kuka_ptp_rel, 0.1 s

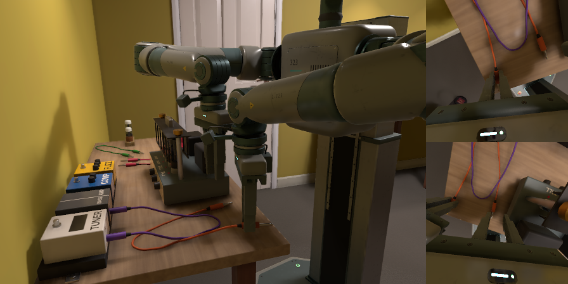R joints 95 17 -96 120 92 -84 -77, 449 -1 100, 0 0 -100, -1 -100 0, 37. L joints 91 40 -105 129 82 -79 -118, 458 161 34, 0 0 -100, -46 -89 0, 12. Torso joints 649. Base. Camera 797 628 377, -46 -85 -26, -87 49 -3

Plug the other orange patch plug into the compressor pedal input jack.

R: PTP_REL {A1 -0.99, A2 -0.50, A3 -0.78, A4 -0.77, A5 -1.26, A6 0.49, A7 -0.17}
R: GRIP(49.5)
L: PTP_REL {A1 1.21, A2 0.40, A3 0.48, A4 -0.86, A5 1.50, A6 -0.39, A7 -2.61}
L: GRIP(0.4)
SET_torso({t1 3.1})
